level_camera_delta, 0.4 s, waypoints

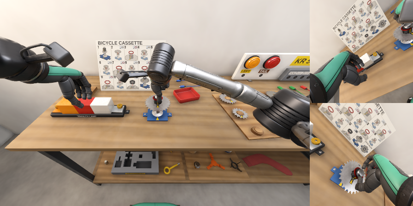R 15 278 352, 13 99 6, -9 -5 99, 16, tips 16 24 106, 18 66 105, 7 45 63, -10 43 56, -22 42 51. L -234 218 259, -1 100 2, 0 2 -100, 26, tips 15 -26 124, 21 -68 125, 4 -67 125, -12 -68 122, -28 -70 109. Base. Head 0 33. Camera 1275, 0 67 75, 100 0 0

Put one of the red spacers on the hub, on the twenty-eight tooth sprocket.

R500499501501500498495t501504501i500496503m500498511r500497510l501497509 L500500500500500500499t500500500i500500500m500501500l500500500 B500500500
